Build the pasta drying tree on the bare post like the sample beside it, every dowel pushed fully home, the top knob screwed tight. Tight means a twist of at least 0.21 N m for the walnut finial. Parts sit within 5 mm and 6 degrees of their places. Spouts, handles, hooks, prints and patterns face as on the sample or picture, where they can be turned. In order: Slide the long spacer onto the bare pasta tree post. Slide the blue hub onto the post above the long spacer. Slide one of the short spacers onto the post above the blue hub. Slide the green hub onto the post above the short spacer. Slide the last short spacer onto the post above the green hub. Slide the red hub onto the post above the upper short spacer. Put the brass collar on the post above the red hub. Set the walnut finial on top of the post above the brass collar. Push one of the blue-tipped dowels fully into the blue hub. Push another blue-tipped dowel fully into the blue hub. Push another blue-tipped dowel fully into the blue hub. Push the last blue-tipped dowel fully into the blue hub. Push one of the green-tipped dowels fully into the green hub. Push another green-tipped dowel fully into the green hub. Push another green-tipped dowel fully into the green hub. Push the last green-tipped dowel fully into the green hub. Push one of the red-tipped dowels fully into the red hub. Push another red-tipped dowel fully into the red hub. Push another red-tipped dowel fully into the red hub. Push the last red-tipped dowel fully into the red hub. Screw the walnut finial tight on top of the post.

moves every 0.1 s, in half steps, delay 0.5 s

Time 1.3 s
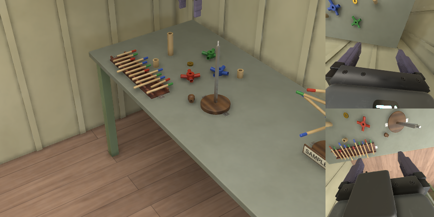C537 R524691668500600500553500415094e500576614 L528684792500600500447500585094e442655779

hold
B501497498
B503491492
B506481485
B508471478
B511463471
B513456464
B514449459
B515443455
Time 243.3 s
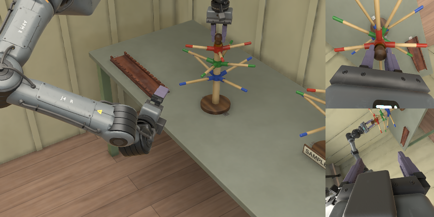C537 R495689509524518595465593491094e411629451 L552712644500600500408500540030e519602697

hold
L500500500500500500515
hold
hold
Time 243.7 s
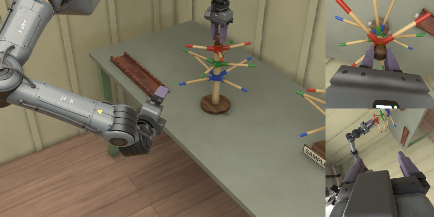C537 R495689509524518595465593491094e411629451 L552712644500600500433500574030e519600696

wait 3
L500500500500498500500
L500500500500484500500
L500500500500464500500
L500500500500434500500
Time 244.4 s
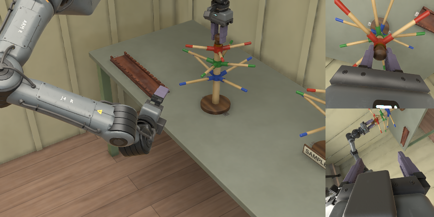C537 R495689509524518595465593491094e411629451 L552712644500600500433500574045e519600696

L500502500500408500500
L500502500500394500500
L500500500500390500500
L500500500500390500500
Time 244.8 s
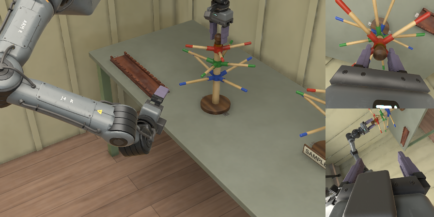C537 R495689509524518595465593491094e411629451 L552712644500600500426500568045e519601697

L500500500500390500500
L500500500500390500500
L500500500500390500500e499514501
Re499506501 L500500500500390500500
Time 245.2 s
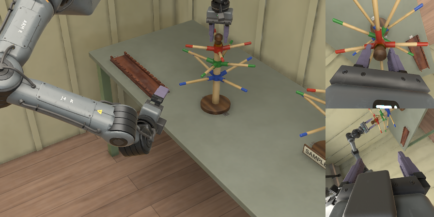C537 R495689509524518595465593491094e411629451 L552712644500600500400500503045e518606699

L500500500500390500500
L499500501500390500500e499514501
L500500500500390500500
L501500499500390500500
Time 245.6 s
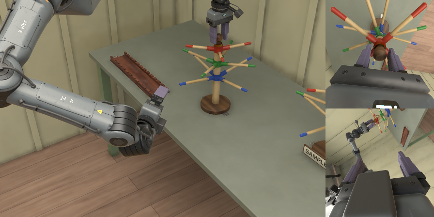C537 R495689509524518595465593491094e411629451 L552712644500600500431500427045e517610700

L500500500500390500500
L500500500500390500500e496510504
L500500500500390500500
L500500500500390500500
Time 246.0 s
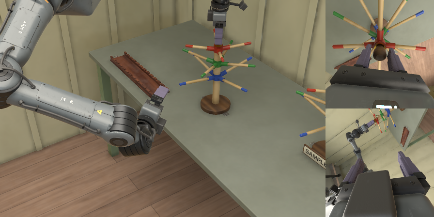C537 R495689509524518595465593491094e411630451 L552712644500600500519500402045e516613701

L500500500500390500500e500500500
L500500500500390500500e504492496
L501500499500390500500
L499502499499390501500e497506503
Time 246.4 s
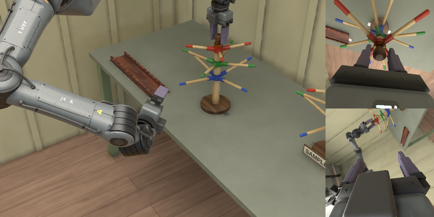C537 R495689509524518595465593491094e411630451 L552712644500600500580500441045e515616702

L499500501500390500500e503494497
L501498501500390500500
L500500500500390500500e497506503
L497502500500392500500
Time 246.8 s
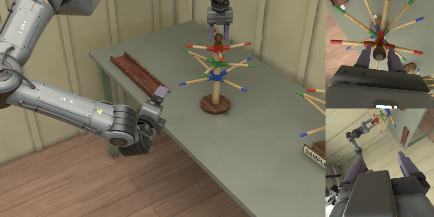C537 R495689509524518595465593491094e411630451 L552712644500600500598500521045e515617702

L501500499500400500500
L500500500500424500500
L500500500500450500500
L500500500500476500500
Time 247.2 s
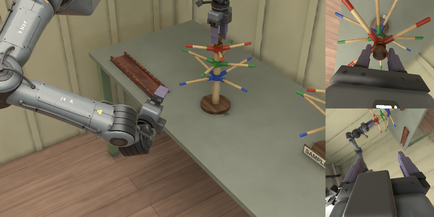C537 R495689509524518595465593491094e411630451 L552712644500600500540500592045e515617702

L500500500500494500500
hold
hold
L500500500500500500493
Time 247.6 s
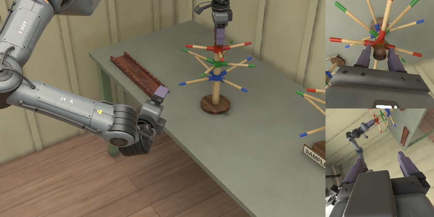C537 R495689509524518595465593491094e411630451 L552712644500600500486500599045e514620702

hold
hold
L500500500500500500493
L500500500500500500493
L500500500500500500493
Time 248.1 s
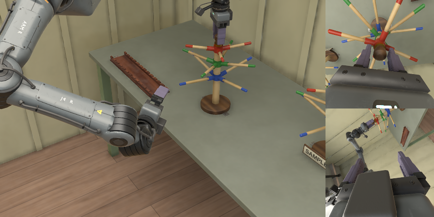C537 R495689509524518595465593491094e411630451 L552712644500600500479500598045e514620702

L500500500499500501493
hold
L500500500500510500493
L500500500500526500504
